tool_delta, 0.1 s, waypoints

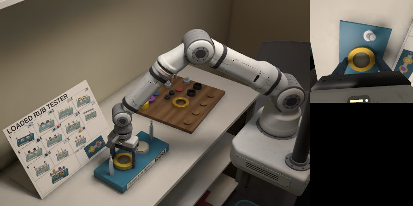R -114 1137 1194, 0 100 0, -92 0 39, 81. Base. Camera 1203, 0 58 81, 100 -1 0

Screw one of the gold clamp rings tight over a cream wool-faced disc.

R500499500500500582495 B501500500
